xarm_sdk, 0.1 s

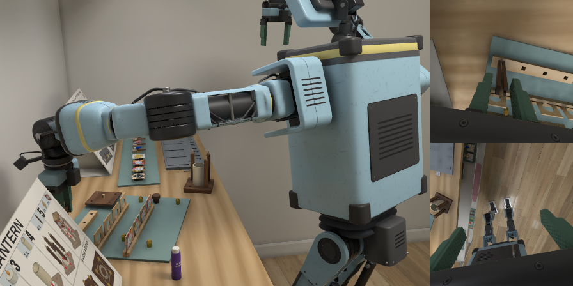R 417 -113 491, 0 0 -100, 0 -100 0, 110. L 268 749 113, 1 0 -100, 74 -67 1, 27. Base. Camera -634 963 578, 76 -57 -31, -60 -80 1
right.set_servo_cartesian([416.9, -113.2, 490.9, -180.0, -0.2, 0.0])
right.set_gripper_position(850)
left.set_servo_cartesian([267.7, 748.6, 113.0, 179.6, -0.2, 48.0])
left.set_gripper_position(209)
base.move(0.0, 0.0, 0.0)

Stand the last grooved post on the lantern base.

right.set_servo_cartesian([417.2, -113.2, 490.6, -180.0, -0.2, 0.0])
left.set_servo_cartesian([267.7, 748.7, 113.2, 179.7, -0.2, 48.0])
left.set_gripper_position(0)
base.move(-0.1, 0.0, 0.0)
